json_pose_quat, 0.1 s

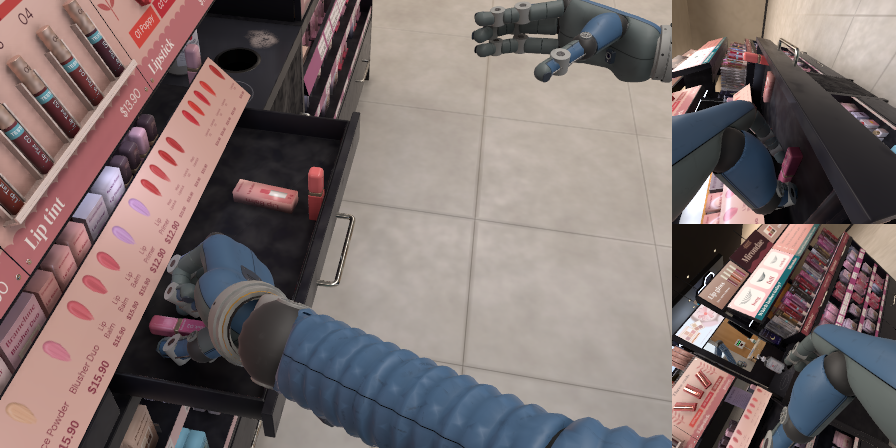R 611 -425 199, 86 51 -7, 50 -86 -12, 154, tips 26 -17 196, 37 167 199, 7 168 200, -22 168 194. L 1011 74 23, 72 2 -69, -3 100 0, 23, tips 26 -42 198, 28 -110 200, 11 -70 115, -18 -64 106. Camera 703 557 773, 14 -68 -72, -98 -20 0
{"right": {"position": [0.611, -0.425, 0.199], "rotation": [0.221, -0.714, -0.153, -0.647], "gripper": 0.154, "thumb": [0.026, -0.017, 0.196], "index": [0.037, 0.167, 0.199], "middle": [0.007, 0.168, 0.200], "ring": [-0.022, 0.168, 0.194]}, "left": {"position": [1.011, 0.074, 0.023], "rotation": [0.394, -0.017, 0.919, 0.005], "gripper": 0.023, "thumb": [0.026, -0.042, 0.198], "index": [0.028, -0.110, 0.200], "middle": [0.011, -0.070, 0.115], "ring": [-0.018, -0.064, 0.106]}}

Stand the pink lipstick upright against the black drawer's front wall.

{"right": {"rotation": [0.221, -0.713, -0.153, -0.647]}, "left": {"position": [1.023, 0.075, 0.021], "rotation": [0.399, -0.019, 0.917, 0.007], "gripper": 0.022, "thumb": [0.026, -0.041, 0.198], "index": [0.028, -0.107, 0.200], "middle": [0.011, -0.070, 0.119]}}
